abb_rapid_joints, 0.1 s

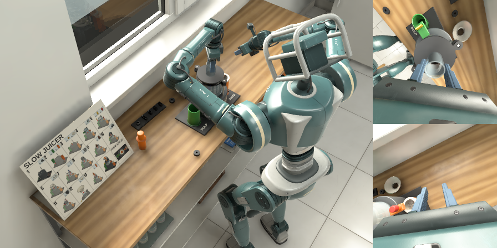R joints 92 47 -97 115 -129 69 71, 542 -166 994, 64 5 -77, 9 -100 1, 36. L joints 107 22 -95 89 -75 91 132, 474 60 1065, 1 0 -100, 91 -41 1, 44. Torso joints 401. Base. Camera -565 865 2271, 53 -34 -78, -55 -84 0
T_ROB_R: MoveAbsJ [91.9,47.3,-96.5,114.5,-128.8,68.8,71.0], vmax, fine, tool0;
T_ROB_R: g_MoveTo 36.0;
T_ROB_L: MoveAbsJ [106.8,22.1,-95.4,88.8,-75.0,91.0,132.0], vmax, fine, tool0;
T_ROB_L: g_MoveTo 43.9;
Set_torso [401.1];
Set_base [0.0,0.0,0.0];

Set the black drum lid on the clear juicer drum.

T_ROB_L: MoveAbsJ [106.0,22.3,-95.8,89.4,-75.8,90.1,132.3], vmax, fine, tool0;
T_ROB_L: g_MoveTo 38.0;
